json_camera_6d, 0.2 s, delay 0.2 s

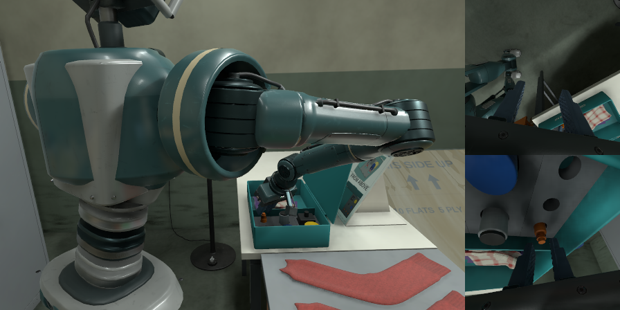R 97 166 927, -28 65 71, -86 16 -48, 22. L -228 -82 955, 2 96 28, 72 -21 66, 50. Base. Camera 1309, -3 -96 -28
{"right": {"position": [0.097, 0.166, 0.927], "rotation": [0.423, 0.745, -0.516, -0.863, 0.158, -0.479], "gripper": 0.022}, "left": {"position": [-0.228, -0.082, 0.955], "rotation": [-0.692, -0.190, 0.697, 0.722, -0.214, 0.659], "gripper": 0.050}, "base": [0.000, 0.000, 0.000]}

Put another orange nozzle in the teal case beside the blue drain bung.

{"right": {"position": [0.120, 0.127, 0.861], "rotation": [0.457, 0.643, -0.615, -0.864, 0.155, -0.479], "gripper": 0.038}, "left": {"position": [-0.228, -0.082, 0.955], "rotation": [-0.692, -0.190, 0.696, 0.721, -0.214, 0.659], "gripper": 0.050}, "base": [0.000, 0.000, 0.000]}
